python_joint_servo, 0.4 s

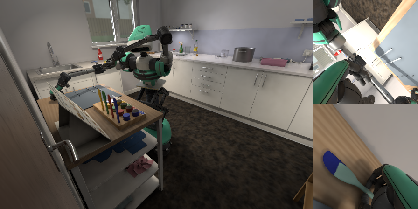R joints 86 54 -66 58 48 -64 24, 678 -525 847, -9 -24 -97, 94 -35 0, 2, tips 18 34 106, 18 58 107, 7 45 62, -10 43 56, -22 41 51. L joints 165 15 -134 104 -143 -43 171, 439 -150 1114, 47 -83 -30, 85 34 41, 28, tips 15 -26 124, 24 -69 126, 6 -68 125, -10 -40 66, -21 -39 60. Torso joints 167. Base. Camera 1234 761 1347, -78 -43 -46, -47 88 -3
right.servo_j([1.495, 0.935, -1.154, 1.021, 0.840, -1.121, 0.417])
right.gripper.move(0.002)
right.move_thumb(0.018, 0.034, 0.106)
right.move_index(0.018, 0.058, 0.107)
right.move_middle(0.007, 0.045, 0.062)
right.move_ring(-0.010, 0.043, 0.056)
right.move_little(-0.022, 0.041, 0.051)
left.servo_j([2.887, 0.269, -2.340, 1.815, -2.495, -0.751, 2.978])
left.gripper.move(0.028)
left.move_thumb(0.015, -0.026, 0.124)
left.move_index(0.024, -0.069, 0.126)
left.move_middle(0.006, -0.068, 0.125)
left.move_ring(-0.010, -0.040, 0.066)
left.move_little(-0.021, -0.039, 0.060)
torso.move(0.167)
base.move(0.000, 0.000, 0.000)

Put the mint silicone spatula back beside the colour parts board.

right.servo_j([1.495, 0.934, -1.155, 1.017, 0.840, -1.120, 0.415])
right.gripper.move(0.012)
right.move_thumb(0.018, 0.025, 0.107)
right.move_index(0.018, 0.067, 0.107)
right.move_middle(0.007, 0.044, 0.066)
right.move_ring(-0.010, 0.041, 0.058)
right.move_little(-0.022, 0.040, 0.053)
left.servo_j([2.886, 0.267, -2.340, 1.813, -2.495, -0.752, 2.979])
left.move_index(0.024, -0.068, 0.126)
